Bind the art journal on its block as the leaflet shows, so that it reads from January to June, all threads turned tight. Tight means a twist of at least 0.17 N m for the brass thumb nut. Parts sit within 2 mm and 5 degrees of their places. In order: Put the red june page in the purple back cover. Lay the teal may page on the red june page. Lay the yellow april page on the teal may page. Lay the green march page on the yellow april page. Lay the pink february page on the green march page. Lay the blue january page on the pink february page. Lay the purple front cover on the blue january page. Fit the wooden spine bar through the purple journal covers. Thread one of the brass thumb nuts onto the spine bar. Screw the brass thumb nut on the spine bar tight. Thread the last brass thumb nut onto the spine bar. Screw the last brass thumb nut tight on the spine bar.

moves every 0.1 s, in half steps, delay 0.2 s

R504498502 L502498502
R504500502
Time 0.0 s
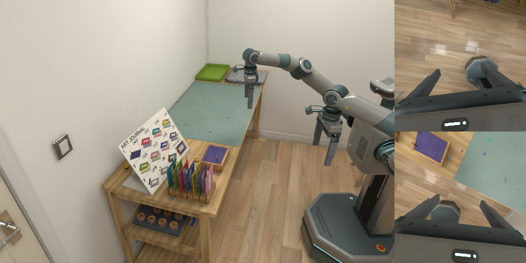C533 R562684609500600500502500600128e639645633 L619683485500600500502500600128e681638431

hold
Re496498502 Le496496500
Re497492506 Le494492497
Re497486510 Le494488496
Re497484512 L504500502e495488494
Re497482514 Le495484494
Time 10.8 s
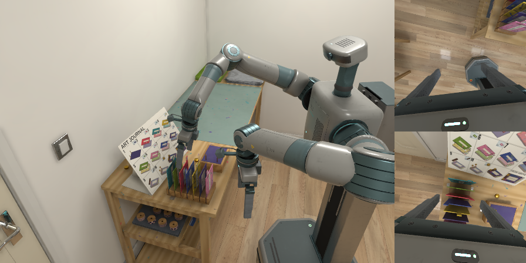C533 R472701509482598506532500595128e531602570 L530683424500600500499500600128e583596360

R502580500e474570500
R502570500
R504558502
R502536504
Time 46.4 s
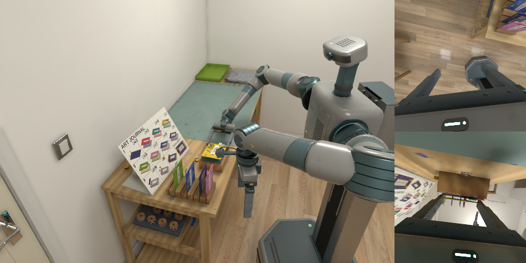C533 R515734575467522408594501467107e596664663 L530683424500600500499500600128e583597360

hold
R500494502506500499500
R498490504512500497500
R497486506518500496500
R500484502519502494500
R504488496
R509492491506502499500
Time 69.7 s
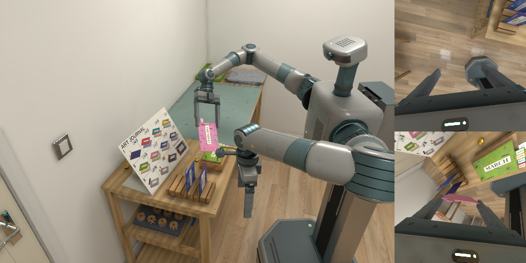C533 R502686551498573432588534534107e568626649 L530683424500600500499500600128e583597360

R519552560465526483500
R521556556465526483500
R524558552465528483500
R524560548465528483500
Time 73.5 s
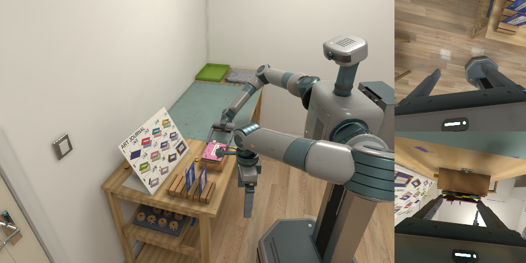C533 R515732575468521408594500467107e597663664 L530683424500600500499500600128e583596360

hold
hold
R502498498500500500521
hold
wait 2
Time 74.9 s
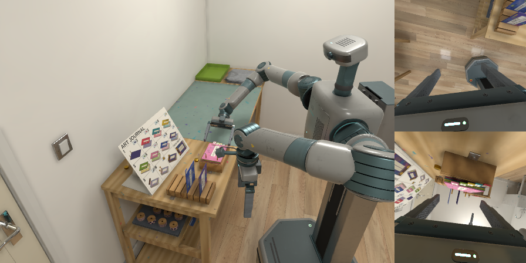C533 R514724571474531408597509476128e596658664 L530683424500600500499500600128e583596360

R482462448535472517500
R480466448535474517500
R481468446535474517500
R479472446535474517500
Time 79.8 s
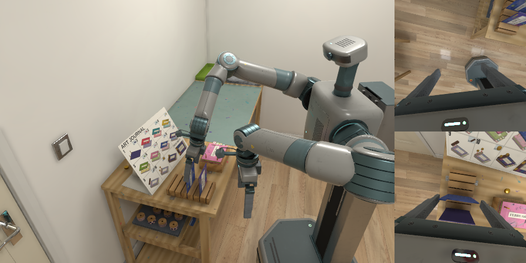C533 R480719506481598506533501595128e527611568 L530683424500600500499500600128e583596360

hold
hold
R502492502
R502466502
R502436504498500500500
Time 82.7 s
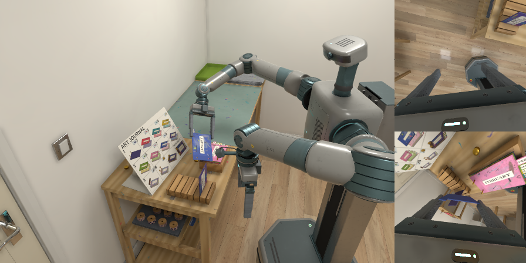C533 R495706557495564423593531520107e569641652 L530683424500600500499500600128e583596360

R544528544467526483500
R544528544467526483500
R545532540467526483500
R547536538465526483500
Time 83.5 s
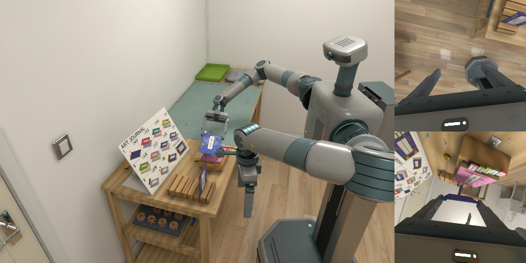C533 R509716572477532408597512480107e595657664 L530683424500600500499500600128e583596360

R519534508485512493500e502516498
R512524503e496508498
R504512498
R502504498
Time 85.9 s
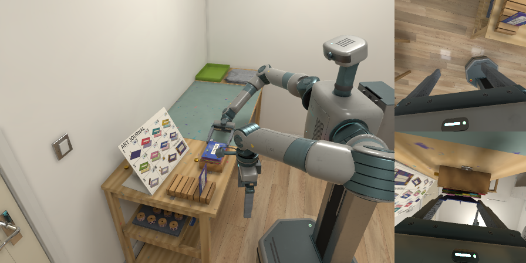C533 R515731575467521408594501467107e598664664 L530683424500600500499500600128e583596360

hold
hold
R502498498500500500521
hold
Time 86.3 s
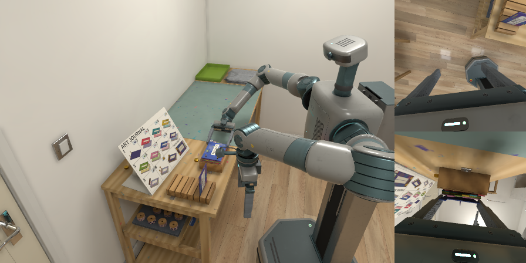C533 R515732575467522408594500467107e598664664 L530683424500600500499500600128e583596360

hold
hold
R501488494502498502500
R499472488506494504500
R498458474513488507500
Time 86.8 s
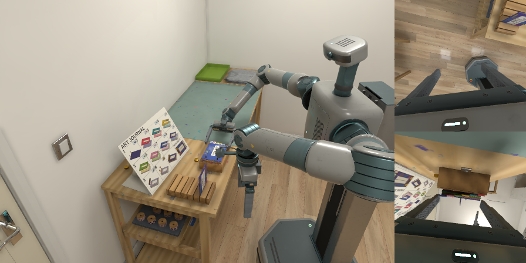C533 R515732575467522408594500467128e598664664 L530683424500600500499500600128e583596360

R497452462523482510500
R496456451531476515500
R494460447533474517500
R493464445535472517500
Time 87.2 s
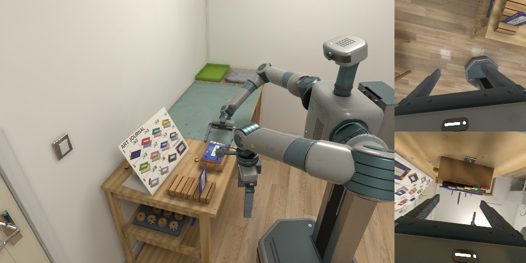C533 R515727571472527408596506472128e597661664 L530683424500600500499500600128e583596360

R491468445535472517500
R491468445535472517500e432450476
R491472443535474517500
R491472443535474517500
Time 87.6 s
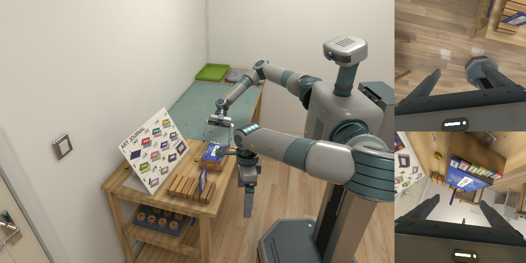C533 R513720562483543411598519491128e590655662 L530683424500600500499500600128e583596360

R491472443535474517500
R489474443535472517500
R489476443535472515500
R489476443535472515500
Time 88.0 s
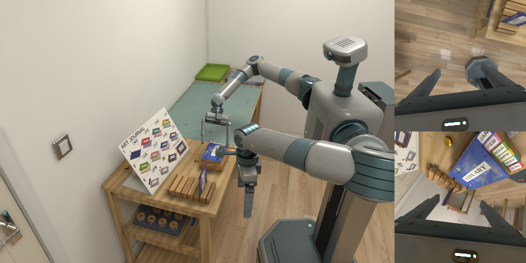C533 R511716552491559420595529511128e578645657 L530683424500600500499500600128e583596360

R489476443533474517500
R487476443533474517500
R487478445535474517500e423416415
R487478445535472517500
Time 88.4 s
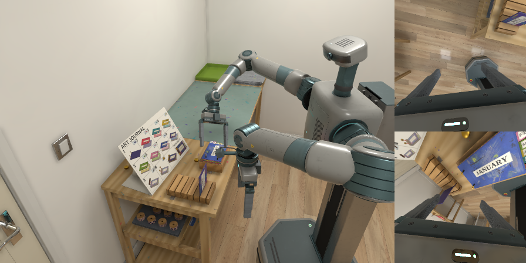C533 R509712543498574432589533532128e565634648 L529683424500600500499500600128e583596360

R485478444535472517500
R485478442535472517500
R485480442535474517500
R485480442533474517500
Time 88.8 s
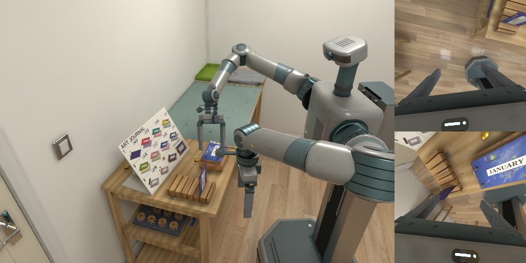C533 R506709533499585448578533553128e552620633 L530683424500600500499500600128e583596360

R485480442533474517500e452436381
R485482444533474517500e458438376
R483482444535472517500
R483484442535472517500
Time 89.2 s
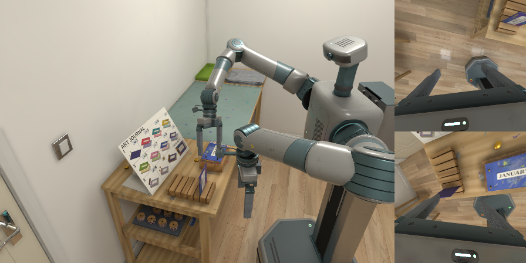C533 R503705523498594466566527570128e543608615 L530683424500600500499500600128e583596360

R481484442535472517500
R481486442533474517500
R481490442533474517500
R483496446531474517500
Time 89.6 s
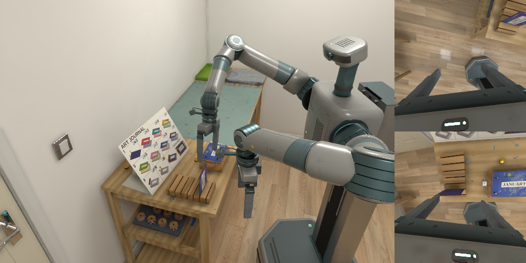C533 R500703513492599485551517585128e537599593 L530683424500600500499500600128e583596360

R484504454527478514500
R489510467519484512500
R494514479
R499512492
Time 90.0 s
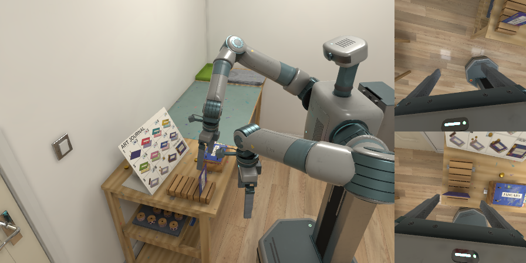C533 R496702503484599502536504593128e535595572 L530683424500600500499500600128e583596360

hold
hold
hold
R502498500
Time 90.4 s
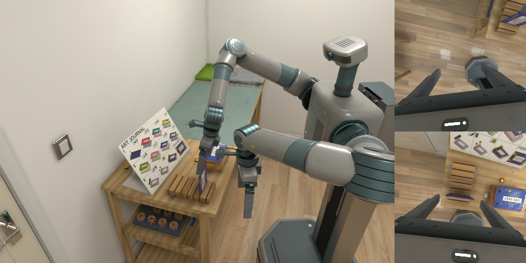C533 R495704501481598506533500595128e534596566 L530683424500600500499500600128e583596360

hold
R502510502e497506492
R502528502
R502546502
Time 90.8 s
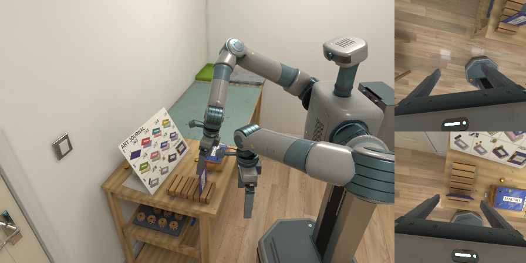C533 R495704500481598506533501595128e534596566 L530683424500600500499500600128e583596360

R502556502
R502556502
R502554502e476554502
R502542504e477552508
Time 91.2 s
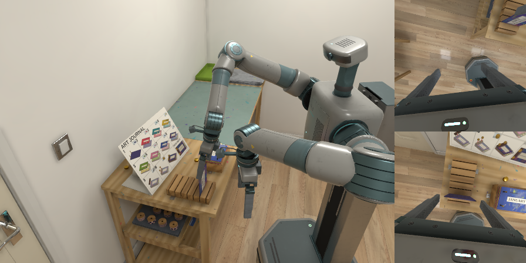C533 R495712500481598506533501595128e532599564 L530683424500600500499500600128e583596360

Re483540511
R502508502
hold
R504498500500500500467
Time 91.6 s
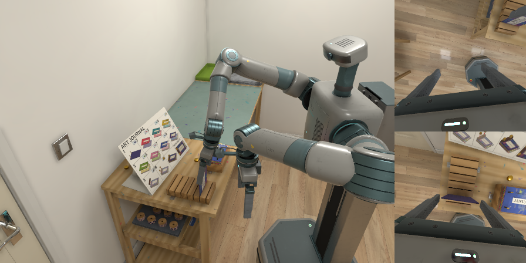C533 R495719501481598506533501594128e529606565 L529683424500600500499500600128e583596360

hold
hold
hold
R502482502
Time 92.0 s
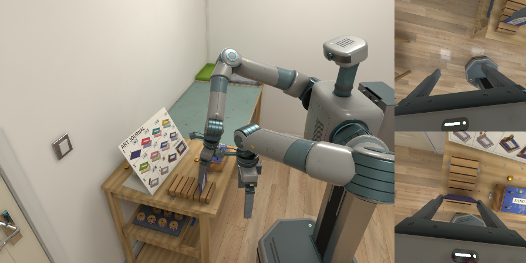C533 R495719500481598506533501595107e529606565 L530683424500600500499500600128e583596360

R502452502
R499426508496502500500
R498416518490508495500
R497428532481514490500
R494446548473520488500
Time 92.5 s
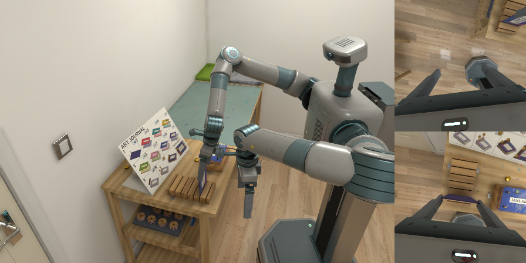C533 R495713500481598506533501594107e530603567 L529683424500600500499500600128e583596360

R493464560467524485500e516514620
R494474566465526483500
R498480568465526483500
R502484568467526483500
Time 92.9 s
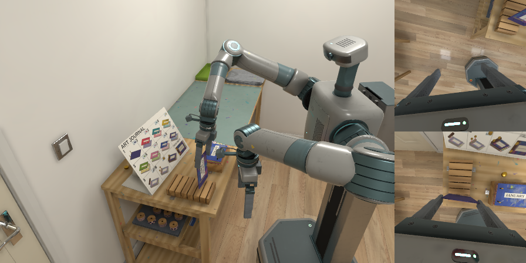C533 R494703507488599494543511590107e533602583 L530683424500600500499500600128e583596360

R504490571467526483500
R506492571465528483500
R506496573465526483500
R508498573465526483500e547556608
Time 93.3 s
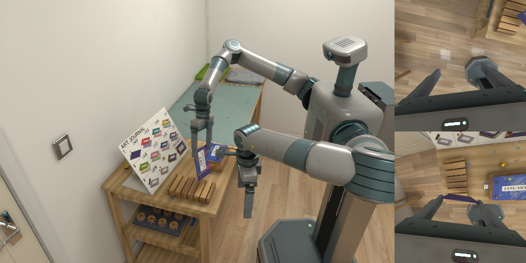C533 R493700519495597475558523578107e538607605 L530683424500600500499500600128e583597360

R510502571465526483500
R512504569465526483500
R514508569467526483500
R516510570467526483500
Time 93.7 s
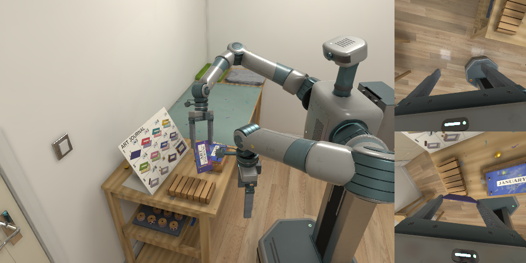C533 R494700531499590456572531562107e546617625 L530683424500600500499500600128e583596360

R518512566467526483500
R521514564465526483500
R521514562465526485500
R521516562465528485500
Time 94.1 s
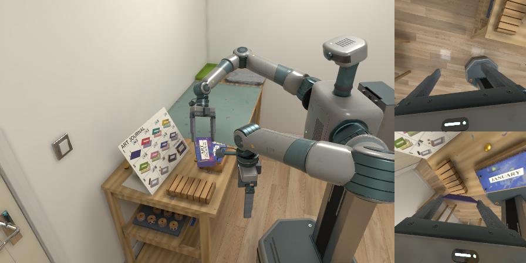C533 R496702542499580439583534543107e557628641 L530683424500600500499500600128e583596360

R523518560465528483500
R527522559465526483500e572552548
R527522557465526483500e568550544
R530524553467526483500
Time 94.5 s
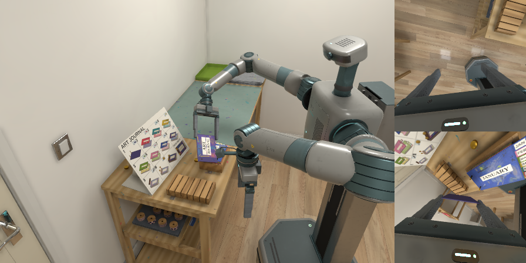C533 R500705553495566425592532522107e570640653 L530683424500600500499500600128e583596360

R530526551467526483500
R532528549467526485500
R532532547465526485500
R532534543465526485500
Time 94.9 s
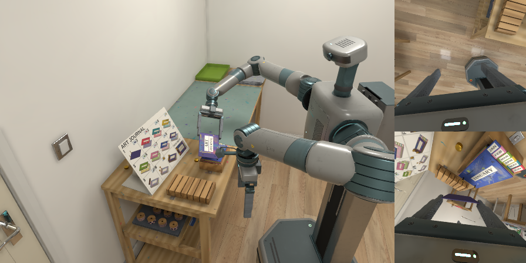C533 R504709563488550414597525502107e583648660 L530683424500600500499500600128e583597360

R535538539465526483500
R535542535465526483500
R534544529469524485500
R526542520473522488500
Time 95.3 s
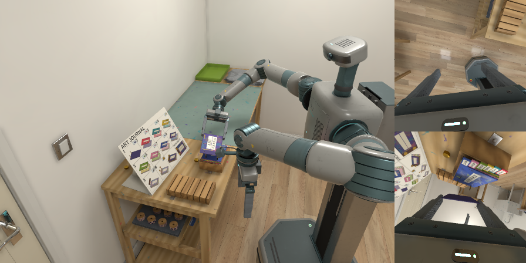C533 R510715570478533408597514482107e594656664 L530683424500600500499500600128e583597360

R519538512481516490500
R512528505
R506518501
R504508500
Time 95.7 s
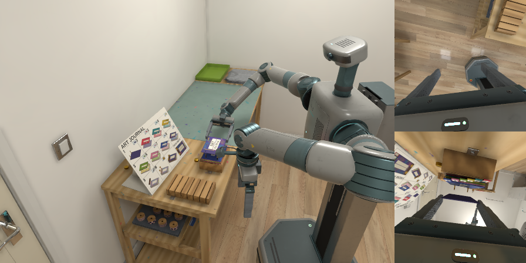C533 R514723575468520407595502468107e600661665 L530683424500600500499500600128e583597360

hold
hold
R502498498
hold
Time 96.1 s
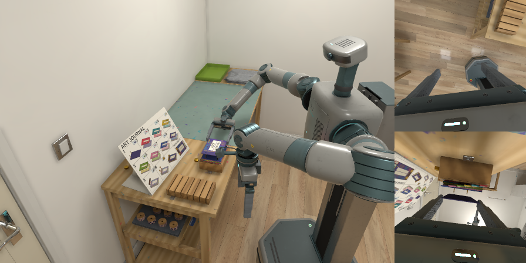C533 R515726575467519407594500467107e600662665 L530683424500600500499500600128e583597360

hold
R502500498500502502500
R502502498
R502506498
R502506498
R502510498
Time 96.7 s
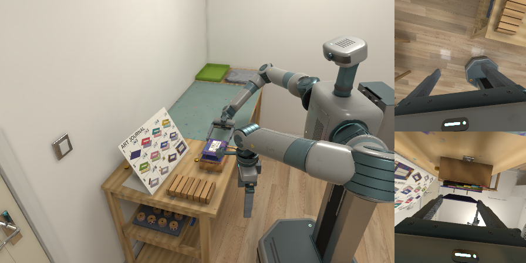C533 R515726575467519408594501466107e600663665 L530683424500600500499500600128e583597360

R502512498
R502514498
R502514498502500500500
R500512500506500499500
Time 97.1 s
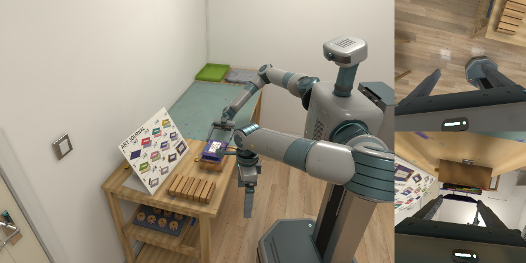C533 R515728575466518408594501466107e600664665 L530683424500600500499500600128e583597360

R500510500508500499500
hold
R502506498
hold
